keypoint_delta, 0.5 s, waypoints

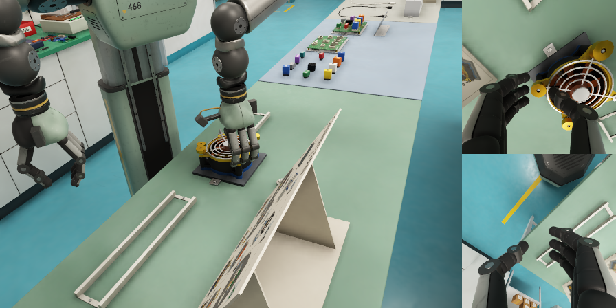R -369 410 592, 0 100 1, 93 0 37, 35, tips 0 -27 145, 23 25 147, 0 25 147, -23 24 147. L -19 494 761, 0 100 -3, -38 3 92, 31, tips 0 25 145, 23 -24 147, 0 -24 147, -23 -23 146. Base. Camera 573, -4 54 84, 100 8 0

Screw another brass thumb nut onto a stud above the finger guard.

R500500500504500501496500498t500500500i500500500m500500499r500500500 L500500500504500490496500510t500493500i500509499m500503499r500507500 B500500500
